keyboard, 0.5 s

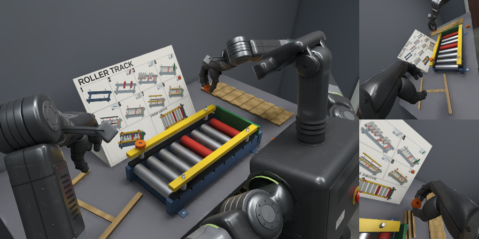R 119 537 1007, -5 99 10, -47 -11 88, 24, tips 16 26 124, 24 66 125, 6 65 126, -10 42 56, -22 42 51. L -174 412 466, 1 99 17, -8 17 -98, 38, tips 15 -20 124, 24 -73 125, 6 -73 125, -10 -40 66, -22 -39 59. Base. Camera 693, 1 56 83, 100 -2 0

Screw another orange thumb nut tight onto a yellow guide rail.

R> a10 r3 s68 q1 x15 L> x1
